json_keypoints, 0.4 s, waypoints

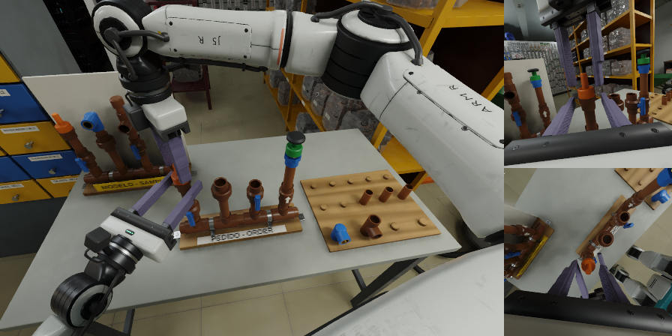R 508 -20 274, 0 0 -100, -96 -29 0, 55. L 511 -24 224, 68 -74 0, -74 -68 0, 62. Base. Head -24 45. Camera 144 -33 603, 65 -29 -71, -41 -91 0
{"right": {"points": [507.8, -19.6, 394.3, 544.4, -9.1, 274.5, 472.4, -30.7, 274.2]}, "left": {"points": [429.4, 64.8, 224.0, 480.2, -51.5, 223.9, 541.0, 4.2, 223.6]}, "base": [0.0, 0.0, 0.000], "head": [-0.417, 0.786]}

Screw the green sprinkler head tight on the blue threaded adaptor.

{"right": {"points": [501.9, -40.0, 435.3, 535.0, -17.1, 315.5, 470.3, -62.8, 315.1]}, "left": {"points": [429.5, 65.1, 224.0, 480.0, -51.3, 223.9, 540.9, 4.3, 223.6]}, "base": [-0.1, 0.0, 0.000], "head": [-0.415, 0.785]}
